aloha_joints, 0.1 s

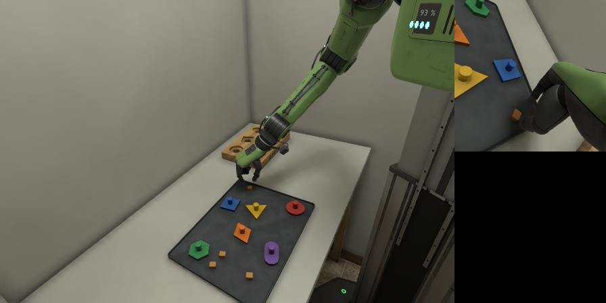R joints -41 41 97 -26 47, 245 -416 53, -3 -9 -100, 97 -23 -1, 14, tips 15 27 124, 15 67 126, 7 44 75, -10 40 66. Torso joints 882. Base. Camera 550 264 632, -28 -81 -52, -92 38 -9
[-0.707, 0.717, 1.694, -0.449, 0.825, 0.14, 0.015, 0.027, 0.124, 0.015, 0.067, 0.126, 0.007, 0.044, 0.075, -0.010, 0.040, 0.066, 0.882, 0.000, 0.000, 0.000]

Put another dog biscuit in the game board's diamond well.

[-0.691, 0.697, 1.670, -0.442, 0.810, 0.15, 0.015, 0.026, 0.125, 0.015, 0.067, 0.126, 0.007, 0.044, 0.075, -0.010, 0.040, 0.065, 0.882, 0.000, 0.000, 0.000]
